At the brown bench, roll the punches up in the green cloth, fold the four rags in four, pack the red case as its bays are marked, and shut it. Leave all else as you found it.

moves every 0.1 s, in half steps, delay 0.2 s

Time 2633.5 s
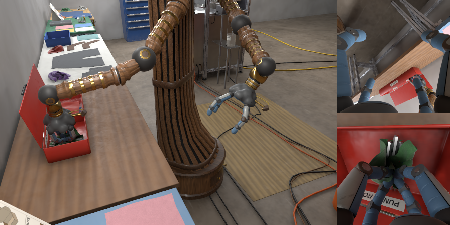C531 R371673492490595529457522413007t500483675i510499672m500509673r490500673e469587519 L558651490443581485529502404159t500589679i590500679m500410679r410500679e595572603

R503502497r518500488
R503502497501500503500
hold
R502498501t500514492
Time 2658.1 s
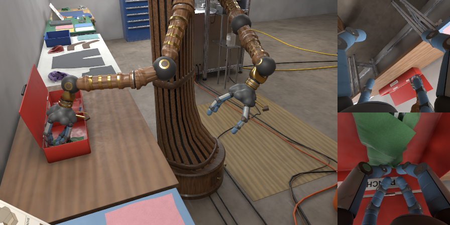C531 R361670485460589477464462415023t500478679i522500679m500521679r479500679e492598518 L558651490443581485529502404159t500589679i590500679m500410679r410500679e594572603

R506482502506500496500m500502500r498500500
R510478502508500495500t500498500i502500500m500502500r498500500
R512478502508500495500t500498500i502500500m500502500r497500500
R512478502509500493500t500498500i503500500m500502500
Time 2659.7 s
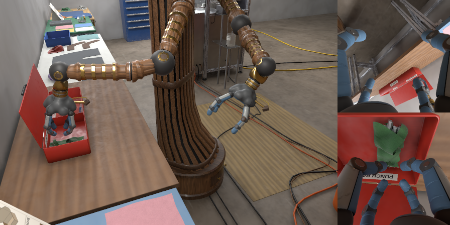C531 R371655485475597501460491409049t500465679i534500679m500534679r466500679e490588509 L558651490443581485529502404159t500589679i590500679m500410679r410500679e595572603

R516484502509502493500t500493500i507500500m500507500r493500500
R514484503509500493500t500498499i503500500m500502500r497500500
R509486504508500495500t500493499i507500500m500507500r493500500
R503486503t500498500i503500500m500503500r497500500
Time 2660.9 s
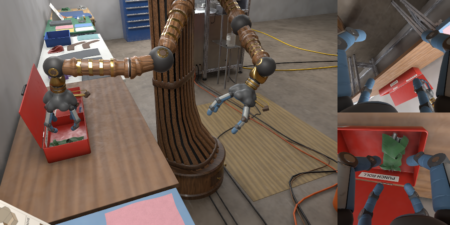C531 R377647486482597515458506409085t500448679i552500679m500552679r448500679e489583507 L558651490443581485529502404159t500589679i590500679m500410679r410500679e595572604

hold
Rt500499500
Rt500503500i497500500m500497500r503500500
R499502502496500499500i496500500m500496500r504500500
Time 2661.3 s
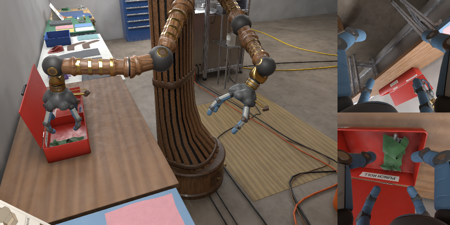C531 R377646486483597516458508409110t500435679i564500679m500565679r436500679e488583506 L558651490443581485529502404159t500589679i590500679m500410679r410500679e595572604

R498504499495500496500t500508499i487500498m500487498r513500498
R499506497494500493500t500504500i496500500m500497500r504500500
R499508497493500495500t500503500i496500500m500496500r504500500
R500508500493500495500t500510499i487500498m500487498r513500498e490490498
R500506500493500495500t500504500i496500500m500496500r504500500e489486496
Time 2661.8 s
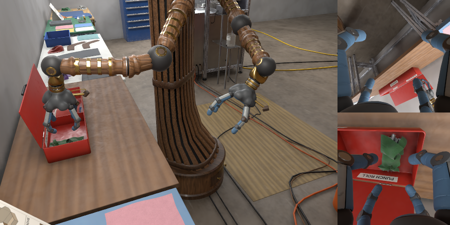C531 R377647485486598513459506409095t500442678i556500678m500556678r444500678e487582506 L558651490443581485529502404159t500589679i590500679m500410679r410500679e595572604

R501506498493500495500t500504501i497500501m500497501r503500501e486488497
R501508498494500493500t500503501i499500502m500498502r501500502e484494503
R499506497494500493500i496500501m500497501r503500501
R499506497493500495500t500505500i495500500m500495500r505500500
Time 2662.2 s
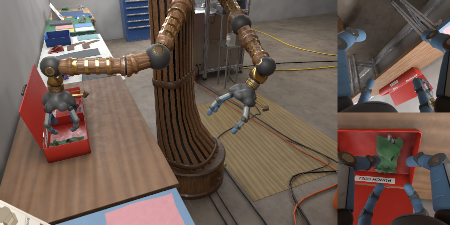C531 R377649484489599509459503409083t500447678i550500678m500550678r450500678e485580506 L558651490443581485529502404159t500589679i590500679m500410679r410500679e594572603

R498506499493500495500t500505500i494500500m500495500r506500500
R500506500493502495500t500505500i494500500m500495500r505500500
R501506498493502495500t500505500i494500500m500495500r505500500
R501508498494500493500t500505500i494500500m500495500r505500500
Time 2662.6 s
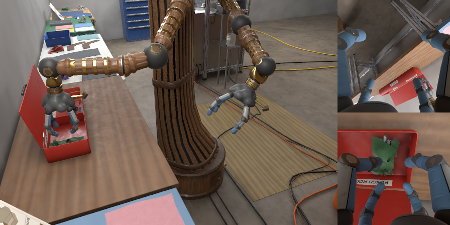C531 R377651483493600504459501409073t500453679i545500679m500546679r454500679e483580506 L558651490443581485529502404159t500589679i590500679m500410679r410500679e595572603

R498508499494500493500t500505500i494500500m500495500r505500500
R498506499493500495500t500505500i494500500m500495500r505500500
R499506497493500495500t500505500i494500500m500495500r506500500
R501506498493500495500t500507500i494500500m500495500r505500500
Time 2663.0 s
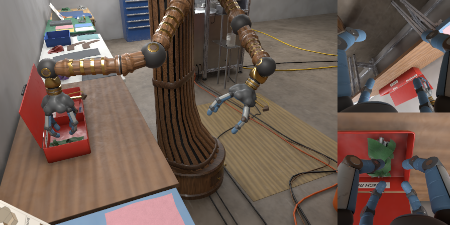C531 R377653481498600499458499409061t500460679i538500679m500540679r460500679e480579507 L558651490443581485529502404159t500589679i590500679m500410679r410500679e595572603

R501506498493500495500t500505500i494500500m500495500r506500500
R499508497493500495500t500505500i494500500m500495500r506500500
R497510501493500495500t500505500m500495500r506500500
R499514504491500496500t500505500i495500500m500495500r506500500
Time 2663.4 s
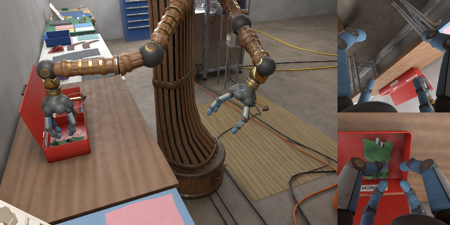C531 R378655480501600495458496409048t500467679i531500679m500534679r466500679e478578507 L558651490443581485529502404159t500589679i590500679m500410679r410500679e595572603

R500516504489500496500t500505500m500494500r505500500
R500516504489500496500t500505500i495500500m500494500r506500500
R499516504491500496500t500504500i497500499m500494499
R498518506491500496500t500504498i492500497m500493497r507500497
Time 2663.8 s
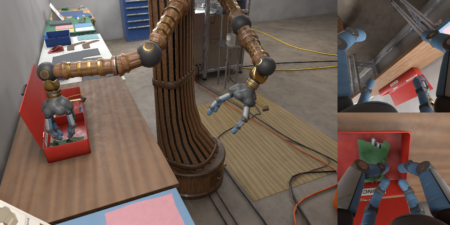C531 R378658480504599488458491410036t500473679i526500680m500528679r473500679e476578509 L558651490443581485529502404159t500589679i590500679m500410679r410500679e595572603

R498518506489500496500t500502500i497500500m500498500r503500500
R499516504489500496500t500502499i496500498m500497499r505500498
R499516502489500496500t500508496i489500493m500488494r513500493
R500516504489500496500t500503501i497500501m500497501r503500501
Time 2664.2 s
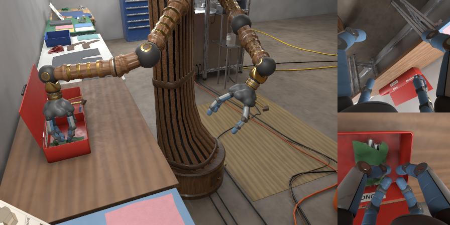C531 R377662480507598481458486411024t500478678i520500678m500522678r480500678e474580510 L558651490443581485529502404159t500589679i590500679m500410679r410500679e595572603

R500516506491500496500t500501502e486498508
R498516506491500496500t500500503i503500504m500502504r496500504
R499516502493500497500t500504498i495500497m500495497r505500497
R499516502t500508496i489500494m500488494r511500494
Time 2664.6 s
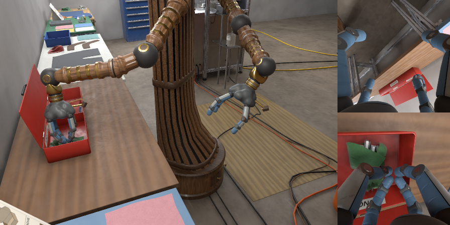C531 R378666480510596474457480412016t500482678i516500678m500518678r484500678e472580512 L558651490443581485529502404159t500589679i590500679m500410679r410500679e594571603

R499516504497500501500t500500501i501500500m500500501r499500500
R500516504t500498502i504500503m500503503r496500503
R500514504496500499500t500499501i501500501m500501501r499500501
R499514502t500499500i502500501m500501500r498500501
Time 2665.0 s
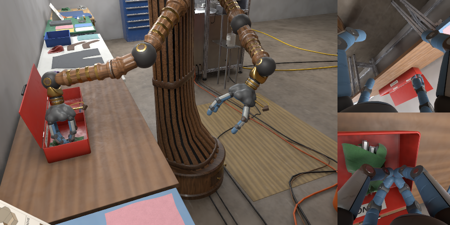C531 R377670479511595470457478413007t500486677i512500676m500513677r488500676e471581514 L558651490443581485529502404159t500589679i590500679m500410679r410500679e594571603

R499516504t500499500m500501500
R499514502498500499500t500500501m500501501
R499512502
R501508503
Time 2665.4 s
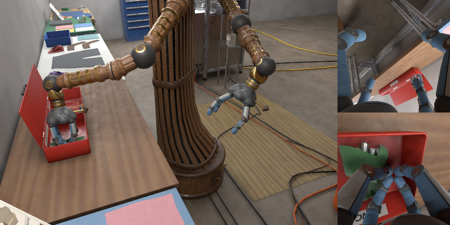C531 R377674480512594469457477413012t500484679i515500678m500516678r485500678e470582515 L558651490443581485529502404159t500589679i590500679m500410679r410500679e594571603

R500508504
R499508504t500500499
R499508504
R499508502
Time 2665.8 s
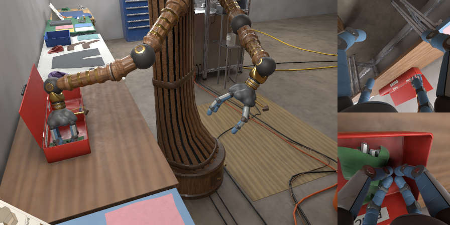C531 R378677479512594468457476413012t500484679i516500679m500516679r484500679e469583516 L558651490443581485529502404159t500589679i590500679m500410679r410500679e594571603

R501508503
R501506503
Rt500499501
R500500504
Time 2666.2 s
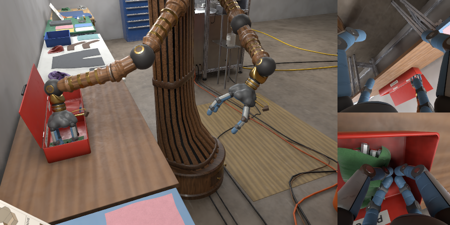C531 R377679479512594468457476413012t500485678i516500679m500516679r484500679e468584517 L558651490443581485529502404159t500589679i590500679m500410679r410500679e594571603

hold
hold
Rt500498501
Rt500497501i501500500m500501500r499500500
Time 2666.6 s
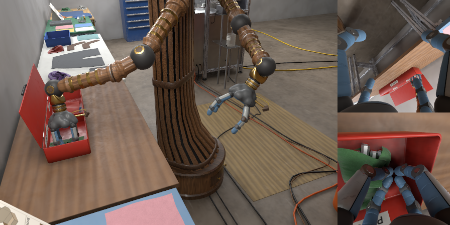C531 R378679480512594468457476413011t500485678i516500679m500516679r484500679e468584517 L558651490443581485529502404159t500589679i590500679m500410679r410500679e594571603

R499500504502500501500
R497498507504500501500t500496501
R498498510506500502500t500496501i501500500m500501500r499500500
R499500508506500502500t500495501i502500500m500502500r498500500
R499500508506500502500
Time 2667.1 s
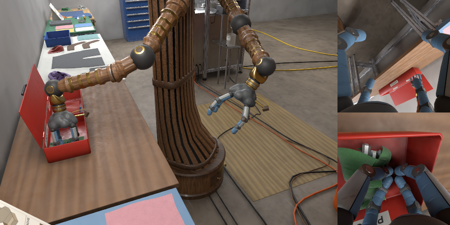C531 R377679480511595470457478413013t500484678i517500679m500517679r483500679e468584517 L558651490443581485529502404159t500589679i590500679m500410679r410500679e594571603

R496498509506500502500t500494502i502500500m500502500r498500500
R496498511506500502500t500493502
R496500509507500503500t500493502i502500500m500502500r498500500
R498500510507500503500m500501500
